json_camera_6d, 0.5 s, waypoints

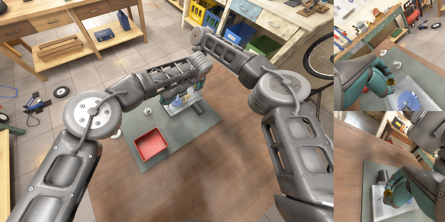R 159 -135 610, -1 45 89, -3 89 -45, 17, tips 15 30 124, 24 61 125, 7 62 125, -10 43 55. L 10 -52 568, -1 45 89, 93 -33 17, 15, tips 14 -31 123, 24 -61 125, 6 -62 125, -11 -43 55. Base. Head -8 64. Camera 597, 0 -44 -90
{"right": {"position": [0.159, -0.135, 0.610], "rotation": [1.000, 0.025, -0.007, -0.025, 0.893, -0.450], "gripper": 0.017, "thumb": [0.015, 0.030, 0.124], "index": [0.024, 0.061, 0.125], "middle": [0.007, 0.062, 0.125], "ring": [-0.010, 0.043, 0.055]}, "left": {"position": [0.010, -0.052, 0.568], "rotation": [-0.372, -0.831, 0.414, 0.928, -0.331, 0.172], "gripper": 0.015, "thumb": [0.014, -0.031, 0.123], "index": [0.024, -0.061, 0.125], "middle": [0.006, -0.062, 0.125], "ring": [-0.011, -0.043, 0.055]}, "base": [0.000, 0.000, 0.000], "head": [-0.135, 1.112]}

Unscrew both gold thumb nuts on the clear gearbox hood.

{"right": {"position": [0.159, -0.136, 0.609], "rotation": [0.979, -0.183, 0.087, 0.203, 0.878, -0.434], "gripper": 0.032, "thumb": [0.016, 0.021, 0.124], "index": [0.024, 0.072, 0.125], "middle": [0.007, 0.070, 0.126], "ring": [-0.010, 0.042, 0.058]}, "left": {"position": [0.010, -0.051, 0.567], "rotation": [-0.564, -0.739, 0.368, 0.826, -0.504, 0.254], "gripper": 0.030, "thumb": [0.014, -0.023, 0.124], "index": [0.025, -0.070, 0.125], "middle": [0.006, -0.071, 0.125], "ring": [-0.011, -0.042, 0.058]}, "base": [0.000, 0.000, 0.000], "head": [-0.135, 1.112]}
